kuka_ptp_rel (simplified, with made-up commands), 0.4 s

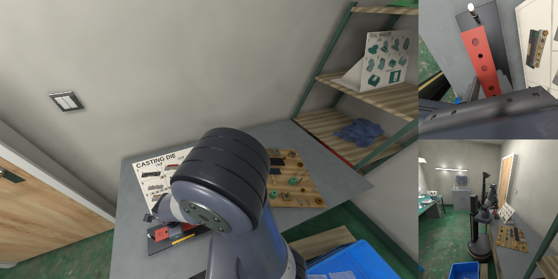R joints -74 33 114 0 33 -45, 153 318 93, 0 0 -100, 88 48 0, 40. Torso joints 536. Base. Head 9 45. Camera 20 168 764, 70 11 -71, 16 -99 0

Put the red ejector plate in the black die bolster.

PTP_REL {A1 -0.20, A2 3.28, A3 0.05, A4 0.02, A5 -3.33, A6 0.17}
GRIP(29.9)
